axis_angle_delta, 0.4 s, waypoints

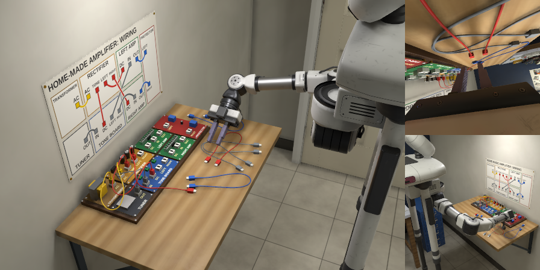R 647 -150 56, 6 82 -57, -100 8 1, 25. Base. Camera 150 935 959, 36 -72 -59, -90 -43 -3

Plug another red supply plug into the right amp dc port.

position: 0.2 3.6 -2.4; rotation: 0.04 -0.63 -0.78 0.7
base: 0.0 0.0 0.0
